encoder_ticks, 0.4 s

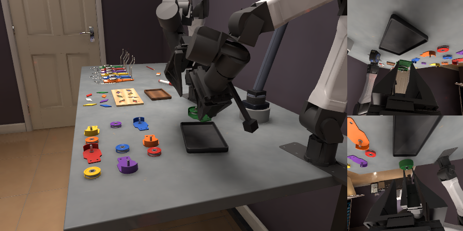R joints 48 6 102 34 62 -30, 291 49 142, 1 72 -69, -100 3 1, 50. L joints 20 -12 126 47 49 -61, 284 129 95, 0 -70 -71, 100 2 -1, 29. Camera 637 666 323, -41 -85 -34, -90 44 0
2596,2114,3210,2431,2752,1706,50,2278,1915,3481,2578,2603,1350,29

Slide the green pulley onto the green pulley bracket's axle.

2498,2027,3274,2443,2753,1708,50,2305,2002,3453,2631,2585,1193,19
